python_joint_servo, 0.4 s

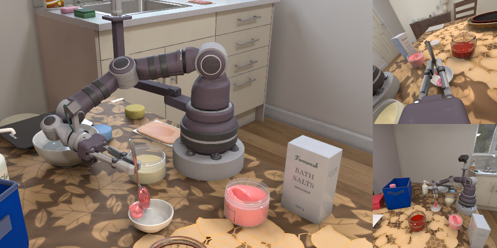R joints 49 95 61 56 -2 95 64, 263 44 116, -26 95 -16, 96 27 0, 6. Camera 645 576 492, -64 -65 -41, -71 70 1
arm.servo_j([0.857, 1.659, 1.068, 0.976, -0.033, 1.658, 1.112])
arm.gripper.move(0.006)

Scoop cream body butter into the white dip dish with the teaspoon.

arm.servo_j([0.904, 1.326, 1.081, 1.411, 0.032, 1.324, 1.205])
arm.gripper.move(0.000)
